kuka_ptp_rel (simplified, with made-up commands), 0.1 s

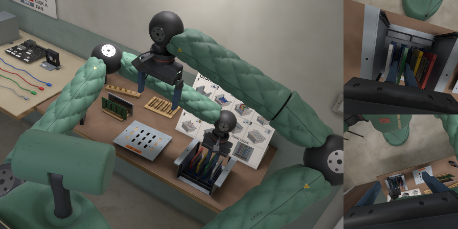R joints 132 29 -75 112 -41 105 -85, 425 -1 484, 0 0 -100, 0 100 0, 110. L joints 116 13 -114 96 121 -73 76, 706 -125 65, -12 0 -99, -6 100 1, 18. Torso joints 505. Base. Camera -243 -410 1034, 70 37 -61, 55 -82 13

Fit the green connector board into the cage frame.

R: PTP_REL {A1 0.05, A2 -0.02, A3 0.02, A4 -0.03, A5 0.04, A6 0.02, A7 0.02}
L: PTP_REL {A1 1.06, A2 0.37, A3 0.50, A4 -0.09, A5 0.91, A6 -1.15, A7 -1.85}
